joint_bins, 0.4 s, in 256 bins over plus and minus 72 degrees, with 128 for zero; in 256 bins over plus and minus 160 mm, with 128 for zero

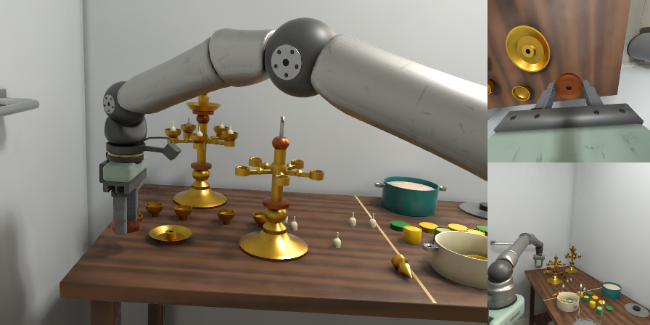R joints -16 65 -9 46 8 69 -34, 731 161 61, 0 0 -100, -69 73 0, 53. Torso joints 481. Base. Camera -4 566 376, 71 -67 -23, -68 -73 5

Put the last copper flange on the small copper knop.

133 105 127 154 127 126 120 98 128 128 128 128
